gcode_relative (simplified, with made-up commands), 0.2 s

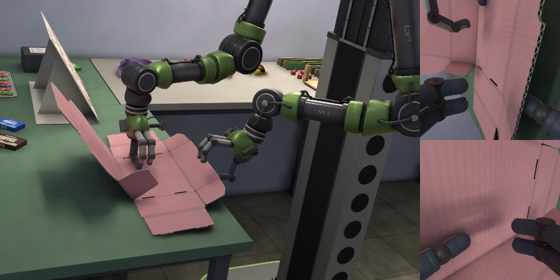R 508 -10 27, -1 65 -76, -3 76 65, 42, tips 0 -29 128, 12 30 130, -12 30 130. L 377 84 63, 86 0 -50, -50 1 -86, 49, tips 0 36 130, 12 -31 130, -12 -30 131. Base. Camera 897 1184 650, -40 -83 -38, -92 38 13

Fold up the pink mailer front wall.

T1 G91 G1 X0.0 Y0.0 Z0.0 A0.0 B0.0 C0.0 S56.2
T1 M100 (thumb) 0.0 -1.0 0.5
T2 G91 G1 X28.1 Y-5.7 Z7.7 A-0.2 B0.9 C0.2 S33.2
T2 M100 (thumb) 0.0 -1.3 0.2
